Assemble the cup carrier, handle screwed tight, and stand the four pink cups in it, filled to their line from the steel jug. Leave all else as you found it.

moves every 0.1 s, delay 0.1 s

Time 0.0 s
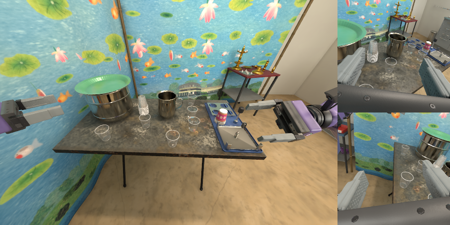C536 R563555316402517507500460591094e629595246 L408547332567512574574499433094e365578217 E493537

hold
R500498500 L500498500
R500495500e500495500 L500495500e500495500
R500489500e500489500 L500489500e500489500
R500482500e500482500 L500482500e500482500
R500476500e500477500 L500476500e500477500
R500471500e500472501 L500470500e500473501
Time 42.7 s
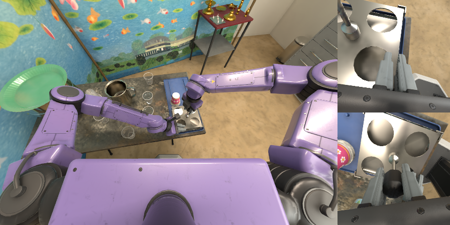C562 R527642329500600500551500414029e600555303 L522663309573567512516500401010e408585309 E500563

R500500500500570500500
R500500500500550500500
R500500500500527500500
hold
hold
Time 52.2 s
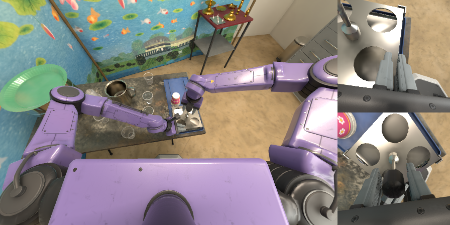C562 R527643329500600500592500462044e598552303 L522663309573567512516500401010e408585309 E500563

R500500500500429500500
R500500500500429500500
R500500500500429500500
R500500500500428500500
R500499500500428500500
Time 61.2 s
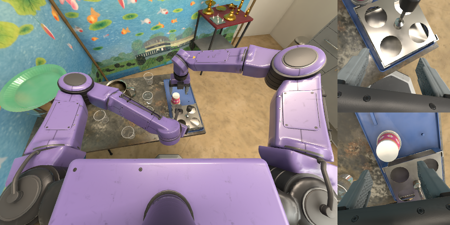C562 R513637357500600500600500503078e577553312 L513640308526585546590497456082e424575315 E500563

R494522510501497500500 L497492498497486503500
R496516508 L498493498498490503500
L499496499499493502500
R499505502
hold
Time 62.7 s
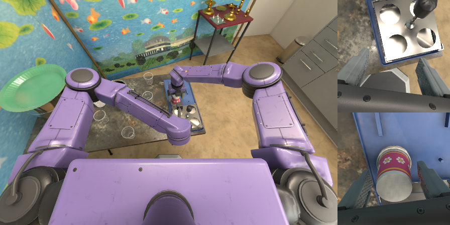C562 R510661361500600500597500523078e570568316 L512637307511588546597500476082e431572316 E500563

R500514500
R500512500
R500510500
R500507500
R500505500
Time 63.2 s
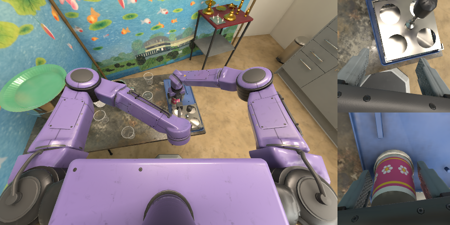C562 R510667361500600500596500528078e568572316 L512637307511588546597500476082e431572316 E500563

hold
hold
hold
hold
R500500500500500500497
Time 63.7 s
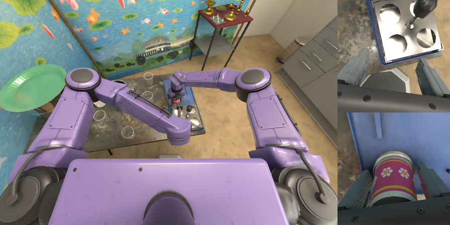C562 R510669361500600500596500528078e568573316 L512637307511588546597500476082e431572316 E500563

R500500500500500500496
hold
R500500500500500500497
hold
R500500500500500500497
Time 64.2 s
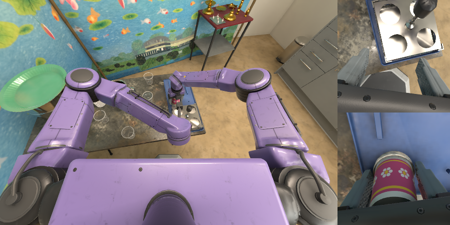C562 R510669361500600500596500528071e567573316 L512637307511588546597500476082e431572316 E500563

hold
R500500500500500500497
hold
hold
R500500499500500500496
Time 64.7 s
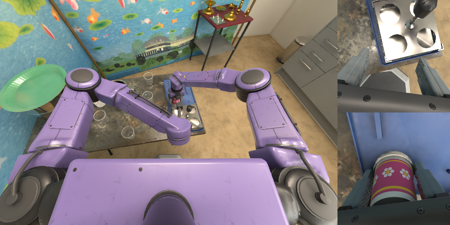C562 R510669361500600500596500528068e567573316 L512637307511588546597500476082e431572316 E500563

R500500499500500500509
hold
hold
hold
hold
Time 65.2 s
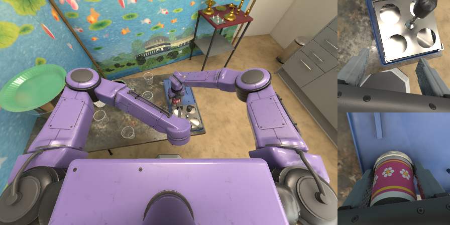C562 R510669361500600500596500528068e568573316 L512637307511588546597500476082e431572316 E500563

R500499500
R501498501
R504497501
R507496501
R508495501
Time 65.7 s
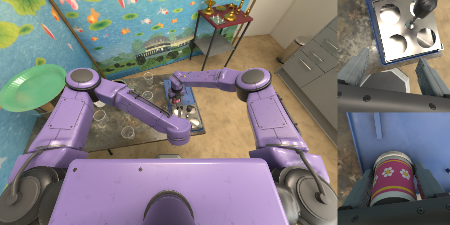C562 R511668361500600500596500528068e568572316 L512637307511588546597500476082e431572316 E500563

R508493501
R505489501
R502484500
R500477500
R500470499
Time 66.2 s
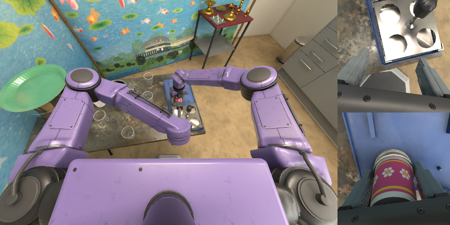C562 R513665362500600500596500528067e571570315 L512637307511588546597500476082e431572316 E500563

R500465500
R500465500
R500470500
R500478500
R500487500
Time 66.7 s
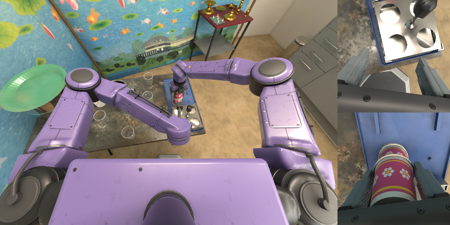C562 R513652362500600500596500528067e573562315 L512637307511588546597500476082e431572316 E500563

hold
hold
hold
hold
R503485493 L485488509498506499500
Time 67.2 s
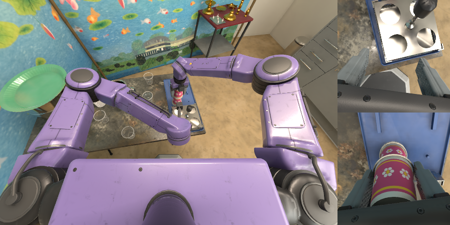C562 R513649362500600500596500528067e574560314 L512637307511588546597500476082e431572316 E500563

R506470486 L471477519495512498500
R508457481 L459473530493516497500
R508455477 L457479534493517497500
R511458471 L462490537494516497500
R515463464 L468499536495514498500e449507472
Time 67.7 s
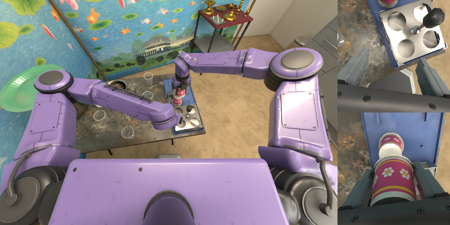C562 R515638357500600500596500528067e580553312 L502630315520590538592496462082e409570311 E500563

R521474454 L477503530496510498500e465509478
R524486446 L483504522497507499500
R524500444 L490502513
R521513448
R515526464
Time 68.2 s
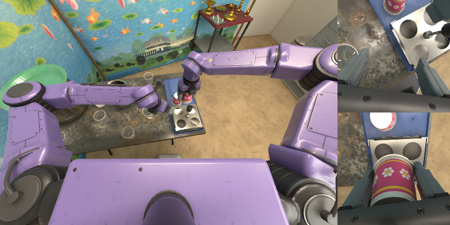C562 R523628338500600501596500528067e594545303 L492630327527592529585491449082e394573302 E500563

R508536480 L500500501500500500500
R503540493
R500538499
R500530500
R500522500
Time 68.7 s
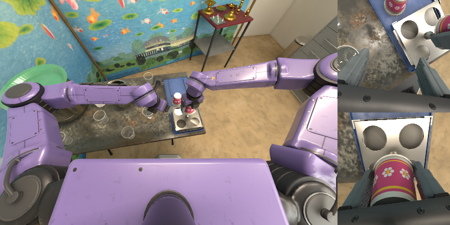C562 R527641329500600499596500528067e597550303 L492630327527592529585491448082e393573302 E500563

R500517499
R500515499
R500513500
R500511501
R500508500
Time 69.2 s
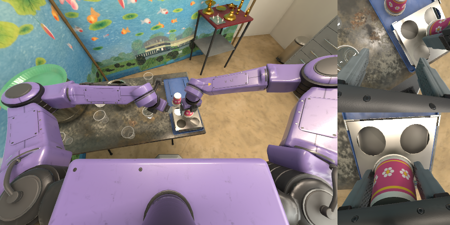C562 R527649329500600500596500528067e596554305 L492630327527592529585491449082e393573302 E500563

R500505500
R500493500
R500481500
R500465500
R500455500
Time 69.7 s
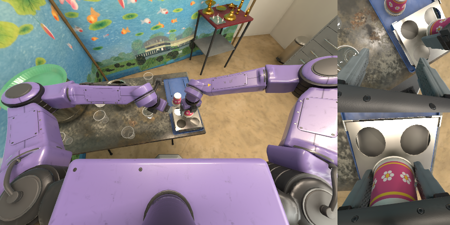C562 R527648329500600500596500528067e596553304 L492630327527592529585491449082e393573302 E500563

R500451499
R500454499500500501500
R498463500498499507500
R496473499495498514500
R495480499493497520500 L500500500
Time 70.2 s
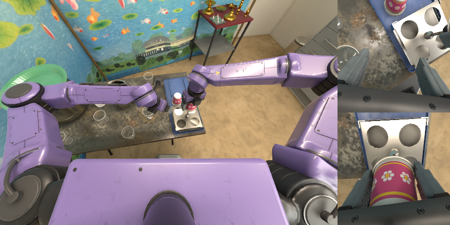C562 R527630329498600500596502528067e600545299 L492630327528592529585491448082e393573302 E500563

R495483499492497522500
R495483500493497523500
R495483500492497523500
R495484501492497523500
R495484501492496523500
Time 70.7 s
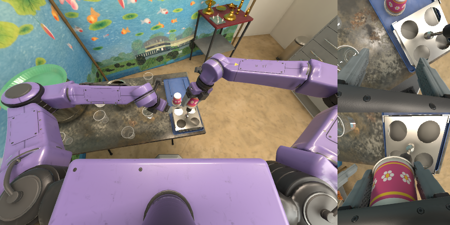C562 R524623329469595489589533531067e611552292 L491630327527592529585491448082e393573302 E500563

R495485501492496523500
R496485501492497523500 L502500502501500499500
R496485502491497522500 L510498509505501494500
R496485503491497522500 L519496518510501488500
R496485503490496522500 L525492524514501484500
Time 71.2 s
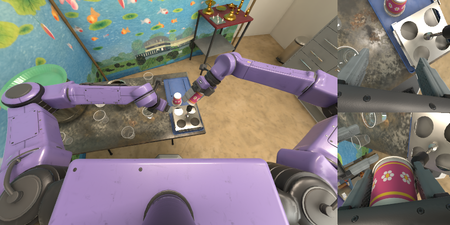C562 R522616329442578477572563529067e617560288 L492630328529591530585490448082e393573302 E500563

R497486504490497522500 L526488525516501482500
R497486504490497522500 L525484523516501481500
R498486505490497522500 L524482519516501481500
R498486505490497522500 L521479516517501480500
R498487506490497522500 L519476513517501480500
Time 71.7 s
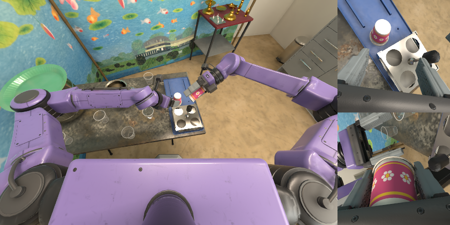C562 R521611331424555465551583522067e617567288 L501626337547576545581482444082e392580300 E500563

R498488506490497522500 L516474509517502480500
R499488506489497522500 L514472506516502481500
R500489507489497521500 L512471503516501481500
R500489508489497521500 L512470502516501481500
R500490509489496521500 L512470500517501481500
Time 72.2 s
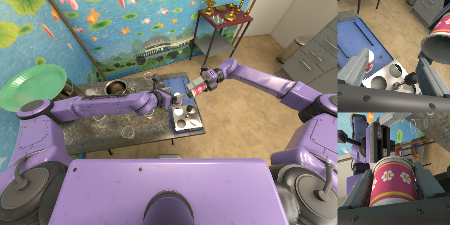C562 R521605334413520455518598509067e615574291 L509615341567545559573474437082e390588296 E500563

R500490509489496521500 L512470498517501481500
R501491510488497521500 L513470497517501481500e507539483
R502492510488497521500 L515471496516501481500
R502493511487497521500 L517473495516501480500
R502494511488497520500 L518475495516501481500
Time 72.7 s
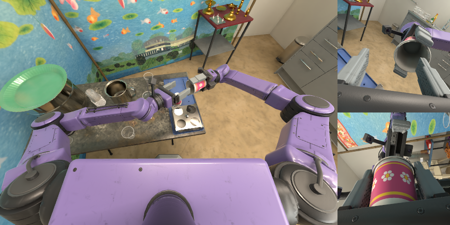C562 R521601337414487450488599493067e608582296 L515602341576511564564471429082e391601290 E500563

R502495509491498514500 L513483496512501486500
hold
hold
hold
hold
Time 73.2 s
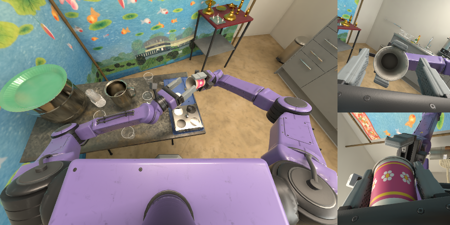C562 R522599341420466451471594482067e603588299 L519596339577489563558471424082e397614284 E500563

hold
L507503505
L514506509
L519508512
L519508511
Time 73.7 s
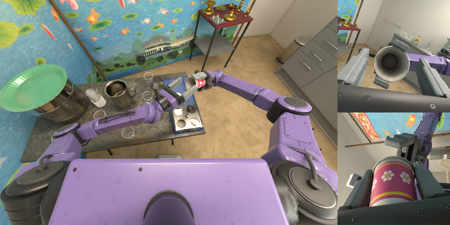C562 R522599341420466451471594482067e603588299 L521597341577488563558471424082e399615285 E500563

L515506509
L511504506
L506502504
hold
hold
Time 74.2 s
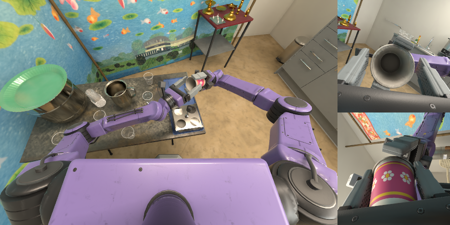C562 R522599341420466451471594482067e603588299 L527599344577488563558471424082e405617288 E500563

hold
L500500499500501500497
hold
L500500500500500500497
hold
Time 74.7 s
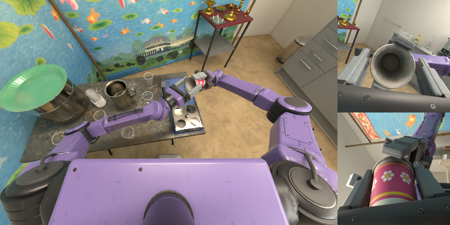C562 R522599341420466451471594482067e603588299 L527599344577488563558471424079e405617288 E500563

L500500500500500500497
hold
L500500500500500500497
hold
L500500500500500500497
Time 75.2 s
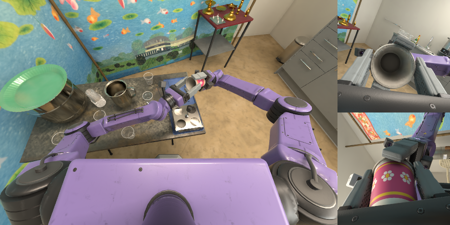C562 R522599341420466451471594482067e603588299 L527599344577489563558471424070e405617288 E500563

hold
hold
hold
hold
hold
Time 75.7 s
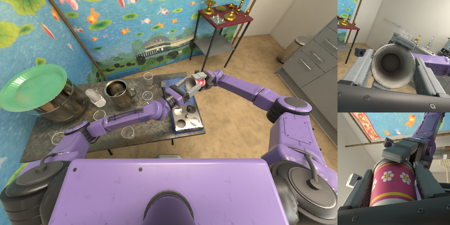C562 R522599341420466451471594482067e603588299 L527599344577489563558471424067e405617288 E500563

hold
L500500500500500500497
R500500500500500500510 L500500500500500500496
L500500500500500500509
L500499500500500500497
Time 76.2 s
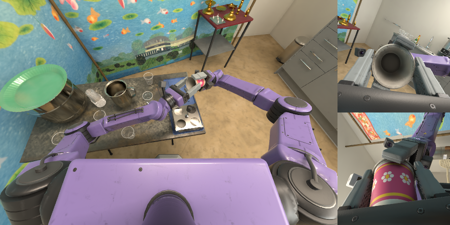C562 R522599341420466451471594482077e603588299 L527600344577489563558471424065e405617288 E500563

hold
hold
hold
hold
hold
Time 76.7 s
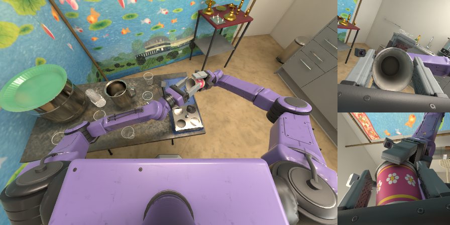C562 R522599341420466451471594482077e603588299 L527599344577489563558471424063e405617288 E500563

R509504505500500500503
R519508512 L498500499
R527512517 L491497494
R527513518501500499500 L483493489
R516514515502501493500 L477490485
